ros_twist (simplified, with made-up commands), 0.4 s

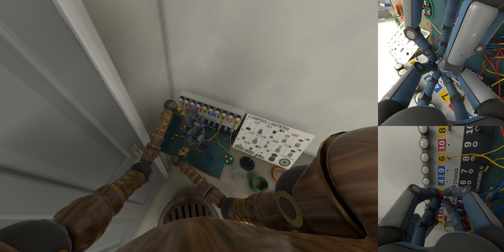R 609 -198 166, 67 -72 15, 60 41 -69, 21, tips 0 -21 178, 19 0 177, 0 19 177, -16 -1 176. L 641 -208 184, -15 -73 -66, -31 67 -67, 0, tips 0 8 179, 16 -2 179, 3 -5 177, -9 -2 179. Base. Head -10 54. Camera 107 -14 945, 57 -11 -81, -18 -98 0

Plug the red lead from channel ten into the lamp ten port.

right_twist: {linear: {x: 0.000, y: 0.000, z: 0.000}, angular: {x: 0.00, y: 0.00, z: 0.00}}
right_gripper: {position: 0.013}
right_thumb: {thumb_x: 0.000, thumb_y: -0.010, thumb_z: 0.006}
right_index: {index_x: 0.015, index_y: -0.001, index_z: 0.010}
right_middle: {middle_x: 0.000, middle_y: 0.016, middle_z: 0.008}
right_ring: {ring_x: -0.014, ring_y: 0.000, ring_z: 0.008}
left_twist: {linear: {x: 0.002, y: -0.001, z: 0.000}, angular: {x: 0.00, y: 0.00, z: 0.02}}
left_gripper: {position: 0.000}
left_thumb: {thumb_x: 0.000, thumb_y: 0.000, thumb_z: 0.000}
left_index: {index_x: 0.000, index_y: 0.000, index_z: 0.000}
left_middle: {middle_x: 0.000, middle_y: 0.000, middle_z: 0.000}
left_ring: {ring_x: 0.000, ring_y: 0.000, ring_z: 0.000}
cmd_vel: {linear: {x: 0.000, y: 0.000}, angular: {z: 0.000}}
head: {pan: 0.00, tilt: 0.00}
